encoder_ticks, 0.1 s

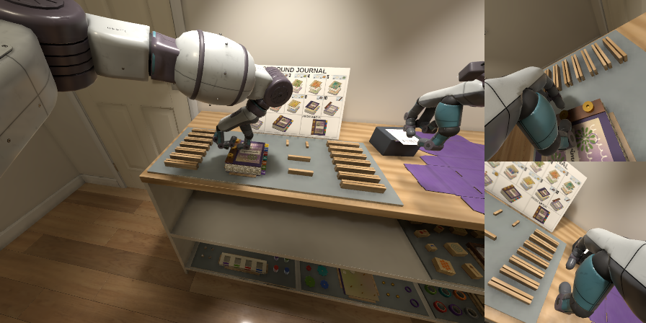R joints 151 70 -103 114 -104 70 -133, 741 -351 172, 0 0 -100, 100 -1 0, 16, tips 24 33 133, 26 84 136, 9 54 93. L joints 146 23 -117 88 95 -108 158, 786 147 56, 0 1 -100, 18 -98 -1, 13, tips 24 -35 133, 26 -81 135, 9 -55 92. Torso joints 272. Base. Camera 265 16 414, 78 15 -61, 18 -98 0
3771,2841,882,3340,862,2848,535,16,24,33,133,26,84,136,9,54,93,3710,2311,722,3055,3134,820,3851,13,24,-35,133,26,-81,135,9,-55,92,272,0,0,2048

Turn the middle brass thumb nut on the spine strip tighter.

3771,2841,882,3340,862,2848,534,16,24,33,133,26,84,136,9,54,93,3710,2310,722,3054,3134,819,3850,11,24,-37,133,26,-79,135,9,-55,92,272,0,0,2048
